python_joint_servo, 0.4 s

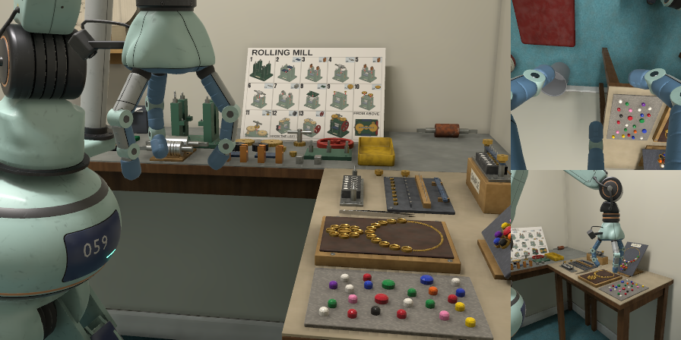R joints 35 10 106 5 56 -114, 354 -246 221, -1 0 -100, 23 97 -1, 83, tips 0 -56 146, 40 23 146, -40 23 146. Torso joints 253. Camera 682 -789 367, -38 89 -25, 92 39 -1
arm.servo_j([0.604, 0.183, 1.855, 0.095, 0.983, -1.989])
arm.gripper.move(0.083)
arm.move_thumb(0.000, -0.056, 0.146)
arm.move_index(0.040, 0.023, 0.146)
arm.move_middle(-0.040, 0.023, 0.146)
torso.move(0.253)

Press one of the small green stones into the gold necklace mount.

arm.servo_j([0.466, 0.279, 1.810, 0.088, 0.915, -1.725])
arm.gripper.move(0.046)
arm.move_thumb(0.000, -0.038, 0.140)
arm.move_index(0.023, 0.013, 0.133)
arm.move_middle(-0.023, 0.013, 0.133)
